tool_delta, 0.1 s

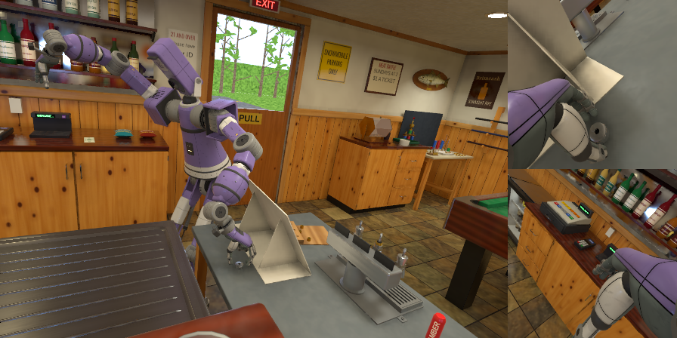R -941 124 1326, -13 99 4, -75 -13 64, 96, tips 15 -12 123, 21 106 124, 4 106 125, -12 107 122. L 23 644 897, 0 100 0, -99 0 -17, 48, tips 15 -15 125, 24 -78 126, 6 -78 126, -10 -40 66. Base. Camera 670, 4 30 95, 99 -12 0

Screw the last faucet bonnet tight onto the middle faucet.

R500500500 L500500509500500500501t500500500i500500500m500500500r500500500
